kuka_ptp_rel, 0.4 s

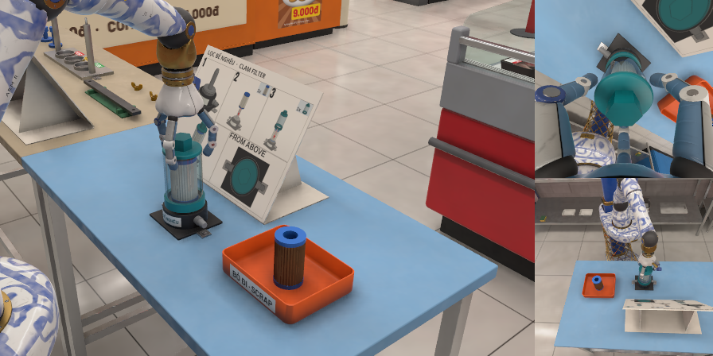R joints 9 32 7 86 -5 62 104, 573 -34 961, 0 -1 -100, -25 -97 1, 83, tips 0 -50 146, 43 25 146, -43 25 146. Torso joints 507. Base. Camera -310 -701 1498, 78 41 -48, 48 -88 2

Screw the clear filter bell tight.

PTP_REL {A1 7.58, A2 1.26, A3 11.14, A4 -0.15, A5 -6.89, A6 0.83, A7 -41.23}
GRIP(83.3)
SET_torso({t1 0.9})
